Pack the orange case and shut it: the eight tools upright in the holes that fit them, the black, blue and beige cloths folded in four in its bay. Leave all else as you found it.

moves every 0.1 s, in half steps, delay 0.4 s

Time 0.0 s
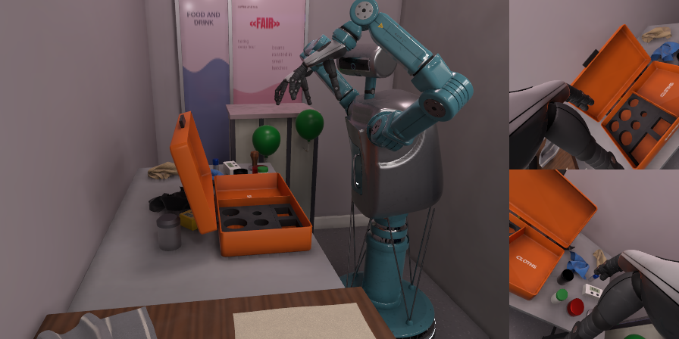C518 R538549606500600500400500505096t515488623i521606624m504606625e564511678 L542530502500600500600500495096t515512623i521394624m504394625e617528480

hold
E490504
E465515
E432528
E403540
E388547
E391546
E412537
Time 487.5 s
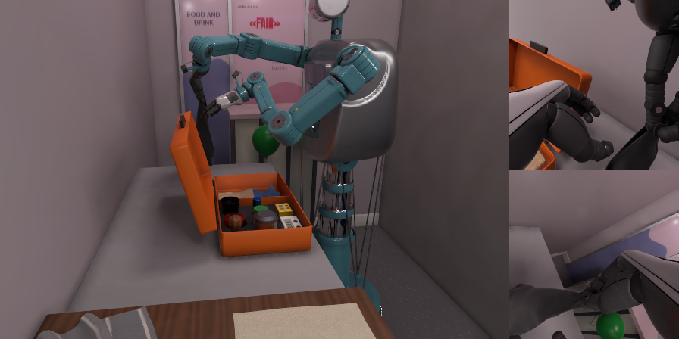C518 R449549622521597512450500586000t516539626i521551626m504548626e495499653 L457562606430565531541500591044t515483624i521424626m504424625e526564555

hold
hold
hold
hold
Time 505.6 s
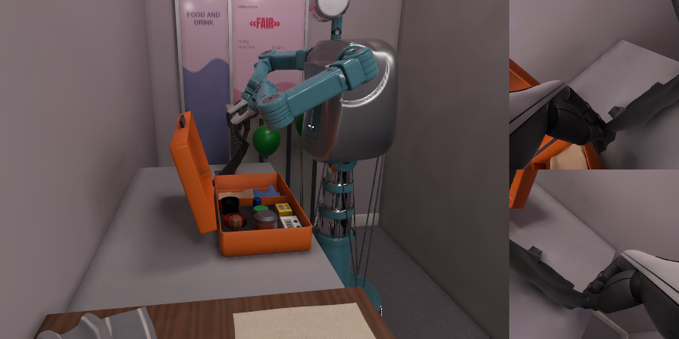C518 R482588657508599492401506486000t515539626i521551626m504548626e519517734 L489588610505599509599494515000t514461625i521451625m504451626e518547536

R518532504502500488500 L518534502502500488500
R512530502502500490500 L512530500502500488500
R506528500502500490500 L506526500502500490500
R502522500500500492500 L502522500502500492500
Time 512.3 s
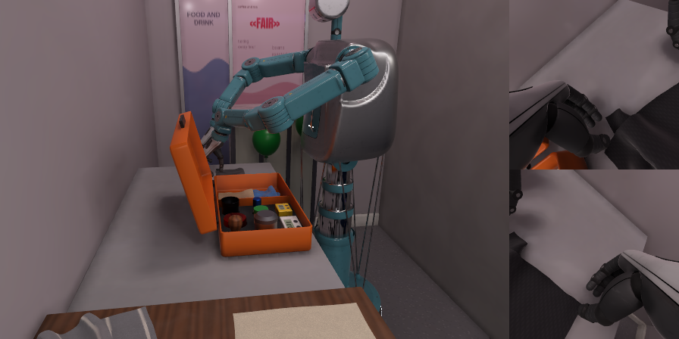C518 R456617649531595496406530486024t515527625i521567625m504566625e499526708 L463616602528595513594470514024t515473624i521434626m504434626e518550543

R520504502498500510500t500482500i500518500m500518500e508500514 L512500506500506510500t500519500i500482500m500482500
R520504500498500510500t500482500i500514501m500518500 L512502506500506510500t500518500i500485500m500482499
R522504502498500510500 L514502506500506508500
R522504502498500510500i500505499 L514502506500508508500i500494500
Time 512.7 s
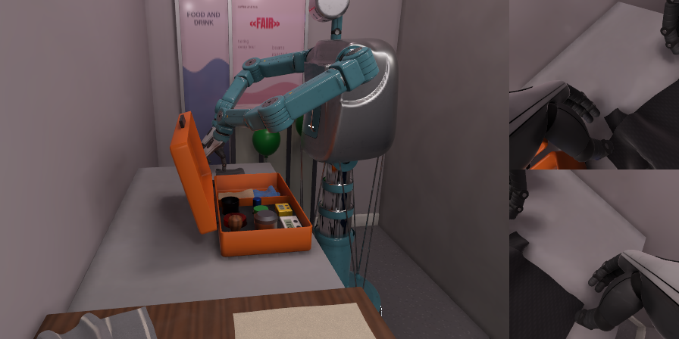C518 R458618650528596495405527486049t515515625i521579625m504579625e500527710 L464616603526596512595473512048t515484624i521421626m504421626e518550541

R522504502498500510500 L514500506500508510500
R520504502498500510500 L514500506500506510500
R522504500498500510500 L512502506502506510500
R522502500496500512500 L512502506502508508500
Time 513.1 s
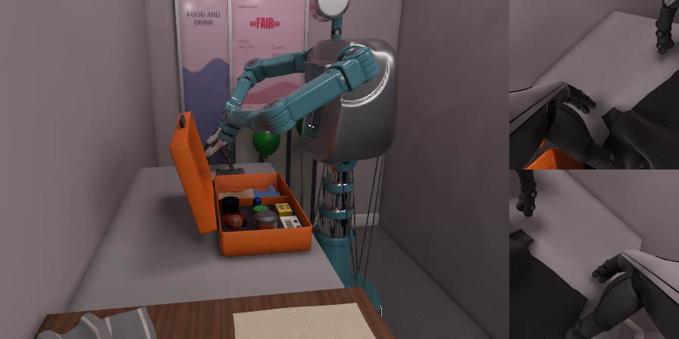C518 R462618650520598494403519486091t515493625i521599626m504600626e502528713 L466617604520597511598480508091t515507625i521401626m504400625e519551539

R522504502496500512500 L514500506500508508500
R520504502498500510500 L514500506500506510500
R520506502498500510500 L514504504500506510500
R518506500498500510500 L512504504500506508500
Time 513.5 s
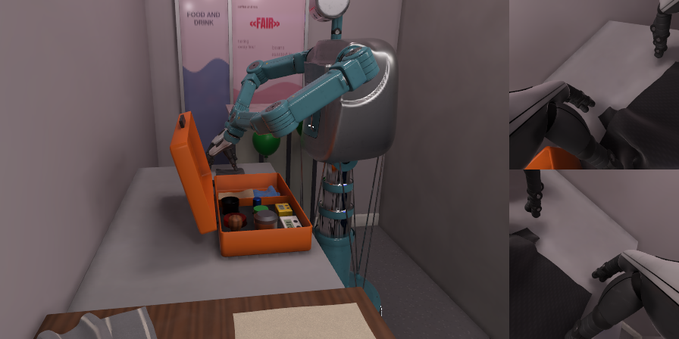C518 R466619650513599493402512485092t515492624i521597627m504602625e505531717 L469617605513599511599487502095t515508624i521398625m504398625e521552536

R514508502 L510506504500504506500
R510512502 L506510502
R506514500 L504512502
R504514500 L504510502
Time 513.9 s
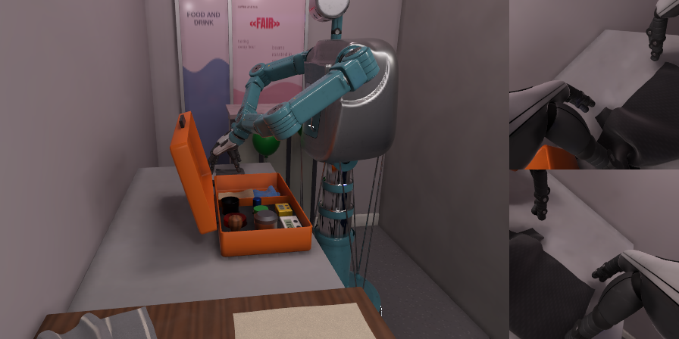C518 R470620650504599490401503485092t515492624i521597627m504602625e509534720 L472617606506599510600494497095t515508624i521398625m504398625e523554534

R502510500e496502496 L504508500
R504508500e496500496 L502506500
hold
hold
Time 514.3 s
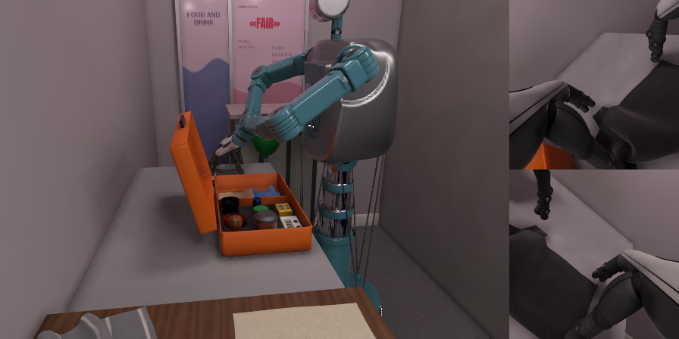C518 R473622650502599490401500485092t515492624i521597627m504602625e510536720 L473619607504599510600497495095t515508624i521398625m504398625e524555534

hold
R500502500 L500504500
R498504500 L500510500
R500508500 L502516500
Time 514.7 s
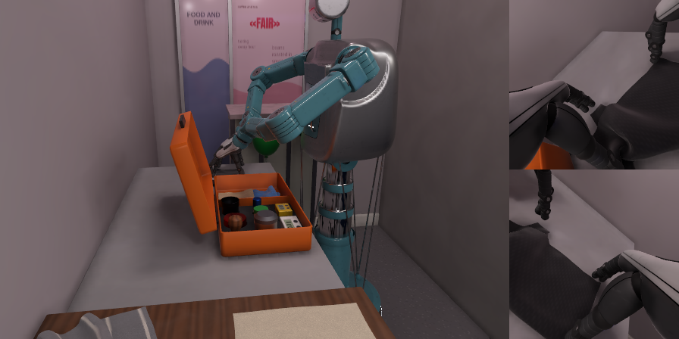C518 R473624650502599490401500485092t515492624i521597627m504602625e510537720 L474620607504599510600496495095t515508624i521398625m504398625e524556534

R500510500 L502518500
R500510500 L500518500e500500504
R500508500 L500518500
R500508500 L500516498
R500506500 L502514500
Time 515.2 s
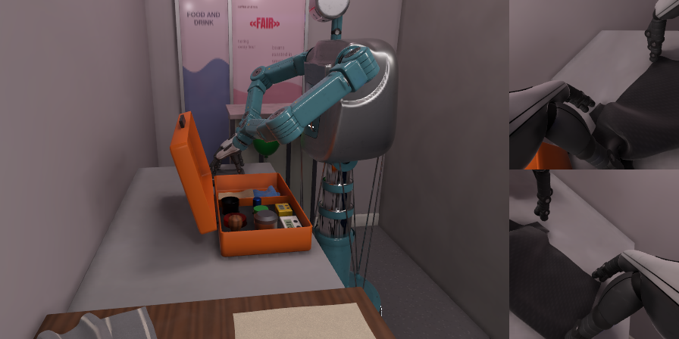C518 R473625650502599490401501485092t515492624i521597627m504602625e510537719 L474622607504599510600496495095t515508624i521398625m504398625e524557535

R500504500 L500510500
R500504500 L500508498
hold
hold
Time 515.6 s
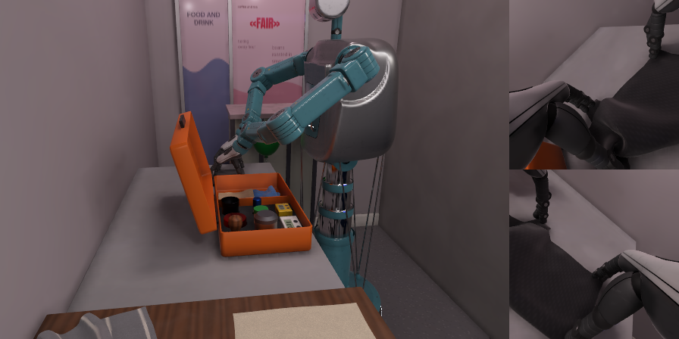C518 R473627651502599490401501485092t515492624i521597627m504602625e510538719 L474626607504599510600496495095t515508624i521398625m504398625e525558535

L500500500
hold
hold
R500502500
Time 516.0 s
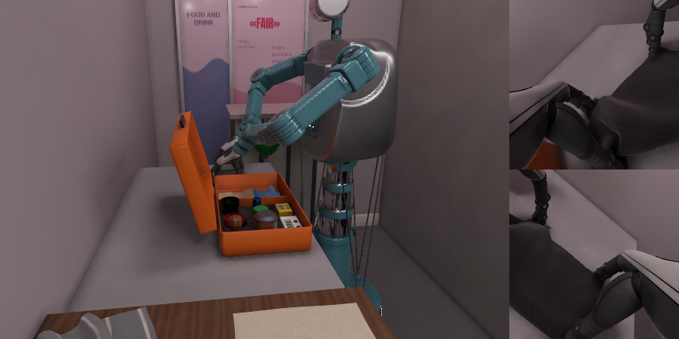C518 R473628650502599490401501485092t515492624i521597627m504602625e510539719 L474628607504599510600496495095t515508624i521398625m504398625e525559536

R500504500 L500502500
R500504500
R500504500 L500502502
R500504500 L500502502
R500504500 L500502500
hold
R500502500
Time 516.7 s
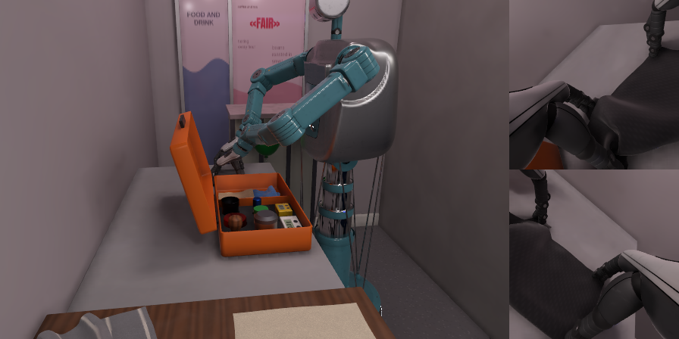C518 R473628650502599490401501485092t515492624i521597627m504602625e510539718 L474628607504599510600496495095t515508624i521398625m504398625e525559536

hold
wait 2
R500502500m500499500 L502502496
R500504500 L506502492
L508502492
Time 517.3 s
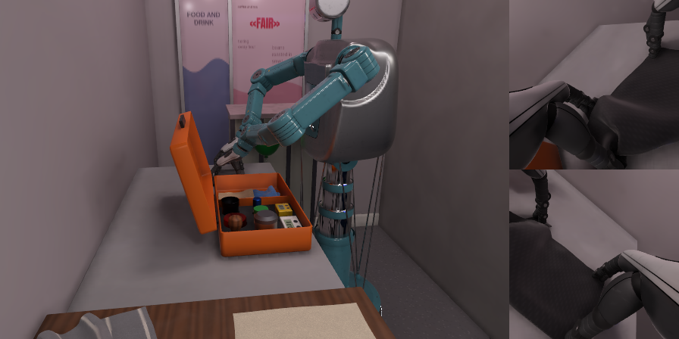C518 R473629650502599490401500485092t515492624i521597627m504602625e510540718 L474628607504599510600496495095t515508624i521398625m504398625e525559536

L506502492
Rm501500500 L506502490
L506504490
R500504500 L506504490
L506504492
